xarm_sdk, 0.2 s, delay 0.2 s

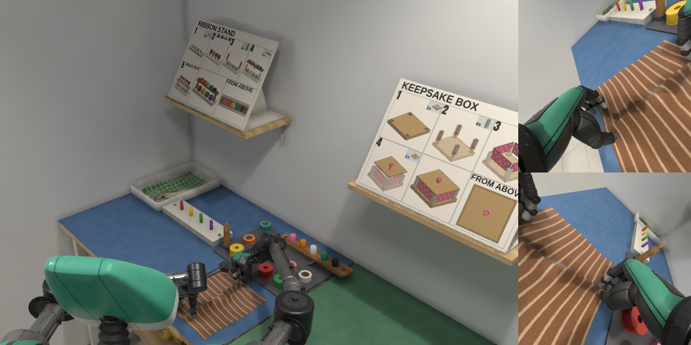R 744 -213 15, 0 4 -100, 70 72 3, 0, tips 16 43 122, 22 56 125, 4 57 125, -13 52 122, -28 54 109. L 602 -57 27, 4 -1 -100, -78 -62 -2, 49, tips 15 -15 124, 21 -79 125, 4 -79 125, -13 -79 122, -28 -81 109. Base. Camera -679 -285 1165, 88 1 -47, 2 -100 1
right.set_servo_cartesian([744.5, -213.2, 14.9, 178.5, -1.8, 135.8])
right.set_gripper_position(0)
right.move_thumb(16.5, 43.1, 122.1)
right.move_index(21.8, 56.3, 125.2)
right.move_middle(4.2, 56.9, 124.7)
right.move_ring(-12.8, 51.9, 121.5)
right.move_little(-27.6, 54.1, 108.9)
left.set_servo_cartesian([601.6, -57.1, 26.5, -178.7, -1.7, -51.7])
left.set_gripper_position(433)
left.move_thumb(15.0, -14.6, 124.3)
left.move_index(20.9, -78.6, 125.0)
left.move_middle(4.3, -78.6, 125.3)
left.move_ring(-12.8, -79.1, 121.7)
left.move_little(-27.9, -80.9, 109.2)
base.move(0.0, 0.0, 0.0)

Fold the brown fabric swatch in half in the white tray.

right.set_servo_cartesian([743.5, -214.1, 11.9, 178.8, -1.9, 135.8])
right.move_thumb(17.1, 55.4, 116.8)
right.move_index(20.0, 45.5, 121.2)
right.move_middle(4.6, 52.4, 123.3)
right.move_ring(-12.8, 50.9, 121.5)
right.move_little(-27.6, 53.1, 108.9)
left.set_servo_cartesian([603.4, -56.4, 27.6, -178.7, -1.7, -51.7])
left.set_gripper_position(355)
left.move_thumb(15.1, -20.4, 124.3)
left.move_index(20.9, -73.6, 125.0)
left.move_middle(4.3, -73.6, 125.3)
left.move_ring(-12.7, -74.1, 121.7)
left.move_little(-27.9, -75.9, 109.2)
